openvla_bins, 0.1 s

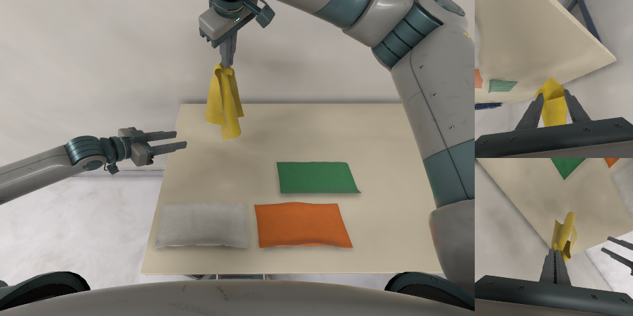R -28 -274 556, -7 19 98, -71 68 -18, 2. L -205 -63 677, 64 -20 74, -68 -60 42, 52. Base. Head 0 55. Camera 1490, 0 -57 -82

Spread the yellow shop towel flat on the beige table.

128 127 129 128 131 137 0 132 128 128 131 126 122 98 128 128 128 128 128
